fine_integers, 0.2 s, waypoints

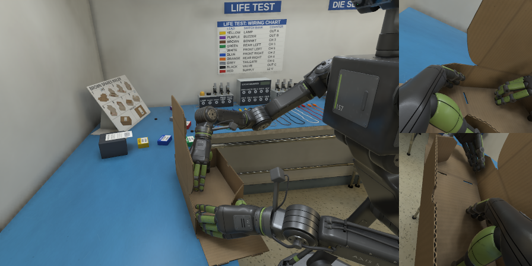R 551 -30 916, 1 2 -100, 31 95 2, 96, tips 15 -12 123, 21 106 124, 4 105 125, -13 107 122, -27 102 104. L 521 154 948, 18 -89 -43, -98 -20 -1, 96, tips 14 14 122, 21 -106 124, 4 -106 125, -13 -106 122, -28 -104 102. Base. Camera 589 655 1365, -4 -93 -38, -100 6 -4
55092,-2995,91566,4955,30907,347,9600,1515,-1209,12304,2075,10575,12418,418,10532,12539,-1258,10677,12171,-2722,10183,10358,52095,15360,94756,16991,-14013,10890,9600,1440,1365,12247,2113,-10578,12419,381,-10606,12528,-1290,-10631,12182,-2835,-10426,10183,0,0,0

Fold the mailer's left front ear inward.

54972,-3144,90369,5070,31095,-322,9600,1519,-1187,12282,2110,10635,12407,117,11185,12547,-1252,10643,12152,-2782,10424,10204,53520,12100,94591,17039,-13997,10893,9550,1539,1099,12312,2114,-10618,12367,460,-10544,12571,-1287,-10645,12179,-2835,-10427,10181,4,-2,1
